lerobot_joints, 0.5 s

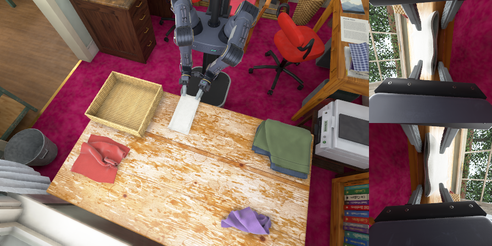R joints -23 92 -16 112 10 -84 -89, 489 -49 768, 90 20 -38, 37 8 92, 44. L joints -1 90 2 111 -1 -87 -114, 489 47 769, 91 -18 -38, -37 8 -93, 40. Torso joints 566. Base. Camera 1133 221 1837, -38 -17 -91, -33 94 -4
{"right_j1.pos": -22.9, "right_j2.pos": 92.4, "right_j3.pos": -16.1, "right_j4.pos": 111.6, "right_j5.pos": 10.1, "right_j6.pos": -84.1, "right_j7.pos": -89.2, "right_grip.pos": 40, "left_j1.pos": -1.3, "left_j2.pos": 89.9, "left_j3.pos": 2.0, "left_j4.pos": 111.3, "left_j5.pos": -0.6, "left_j6.pos": -86.6, "left_j7.pos": -114.3, "left_grip.pos": 37, "t1.pos": 566.3, "forward.pos": 0.0, "left.pos": 0.0, "turn_left.pos": 0.0}

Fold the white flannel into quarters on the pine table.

{"right_j1.pos": -23.2, "right_j2.pos": 92.0, "right_j3.pos": -16.0, "right_j4.pos": 112.6, "right_j5.pos": 10.4, "right_j6.pos": -84.9, "right_j7.pos": -89.2, "right_grip.pos": 19, "left_j1.pos": -1.2, "left_j2.pos": 89.5, "left_j3.pos": 1.5, "left_j4.pos": 112.0, "left_j5.pos": -1.3, "left_j6.pos": -87.0, "left_j7.pos": -114.1, "left_grip.pos": 18, "t1.pos": 566.3, "forward.pos": -0.1, "left.pos": 0.0, "turn_left.pos": 0.0}
